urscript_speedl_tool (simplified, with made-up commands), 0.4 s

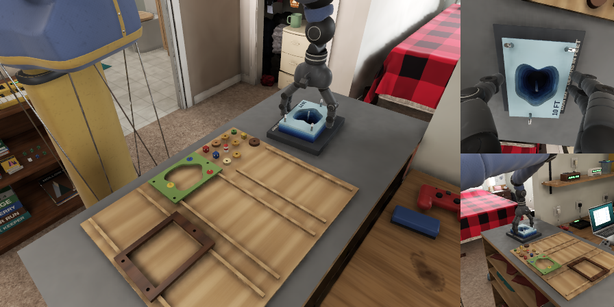R 228 509 816, 0 100 1, -80 -1 59, 128, tips 0 -77 177, 15 74 178, -15 75 178. Camera 1438, -2 63 78, 100 4 0

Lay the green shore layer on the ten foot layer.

speedl(in_tool([0.040, 0.019, -0.123, 0.00, 0.00, 0.00]), a=5)
rq_move(39)
set_thumb([0.000, 0.000, 0.000])
set_index([0.000, 0.000, 0.000])
set_middle([0.000, 0.000, 0.000])
